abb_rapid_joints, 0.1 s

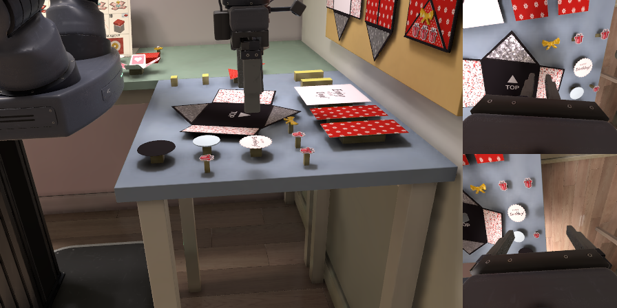R joints 16 26 2 100 -26 52 1, 449 -344 141, 0 0 -100, 0 -100 0, 110. L joints -38 63 -5 76 -7 46 27, 487 -135 85, 4 -16 -99, -23 -96 14, 22. Torso joints 534. Camera 399 -920 313, 3 90 -43, 100 -6 -4
T_ROB_R: MoveAbsJ [16.3,25.7,1.6,99.6,-25.7,52.2,0.6], vmax, fine, tool0;
T_ROB_R: g_MoveTo 110.0;
T_ROB_L: MoveAbsJ [-37.9,63.4,-5.4,75.7,-7.4,45.9,27.0], vmax, fine, tool0;
T_ROB_L: g_MoveTo 21.8;
Set_torso [533.9];

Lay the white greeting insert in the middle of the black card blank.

T_ROB_R: MoveAbsJ [16.4,25.7,1.6,99.6,-25.7,52.2,0.6], vmax, fine, tool0;
T_ROB_L: MoveAbsJ [-27.5,59.6,-1.7,79.3,-4.9,39.0,20.0], vmax, fine, tool0;
